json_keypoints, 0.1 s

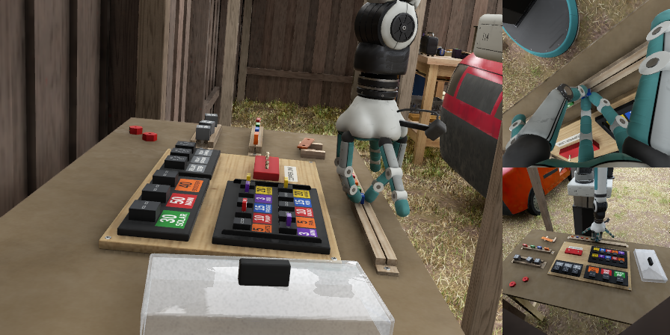R 394 157 891, 0 0 -100, 100 -4 0, 6, tips 0 -10 147, 113 -37 129, 7 10 147, -7 9 148, -113 -36 129. Base. Camera 592 1028 1153, -3 -96 -26, -100 0 8
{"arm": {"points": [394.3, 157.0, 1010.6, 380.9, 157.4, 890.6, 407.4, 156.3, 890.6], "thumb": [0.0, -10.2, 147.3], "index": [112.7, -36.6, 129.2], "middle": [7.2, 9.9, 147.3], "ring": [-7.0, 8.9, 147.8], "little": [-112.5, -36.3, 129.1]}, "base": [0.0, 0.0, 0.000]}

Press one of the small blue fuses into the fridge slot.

{"arm": {"points": [394.3, 157.0, 1010.5, 384.1, 157.2, 890.5, 404.1, 156.4, 890.5], "thumb": [0.0, -8.2, 146.2], "index": [112.1, -36.8, 129.2], "middle": [6.2, 7.9, 146.3], "ring": [-5.0, 6.9, 146.8], "little": [-112.6, -36.3, 129.0]}}
